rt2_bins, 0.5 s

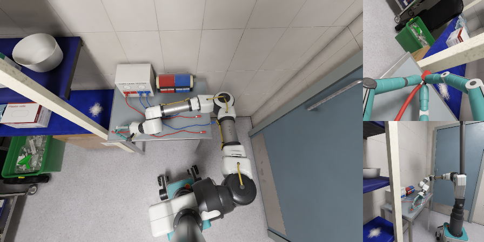R 520 276 53, 29 81 -51, 90 -6 43, 7, tips 0 -10 199, 8 4 199, -8 6 199. Base. Camera 150 -20 944, 34 -10 -93, -28 -96 0

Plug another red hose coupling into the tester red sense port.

0 158 104 131 128 128 59 255 128 128 128 128 128 128 128 128 128 128 128 128
